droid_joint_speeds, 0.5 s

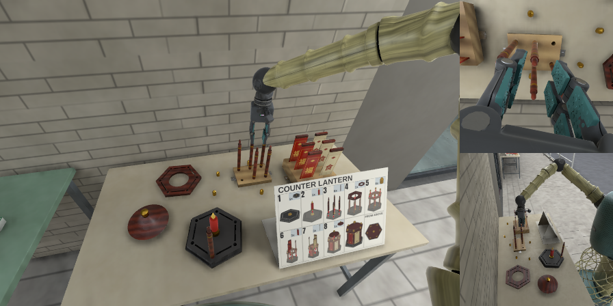R joints 128 26 39 94 -53 -61 48, 800 -157 273, -1 1 -100, 10 99 1, 36. Torso joints 681. Base. Head -3 40. Camera 135 -5 758, 76 -4 -65, -5 -100 0

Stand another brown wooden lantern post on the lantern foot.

[-0.06, -0.01, -0.02, -0.01, -0.03, 0.06, 0.01, 0.68, 0.000, 0.000, 0.000, 0.000, 0.00, 0.00]
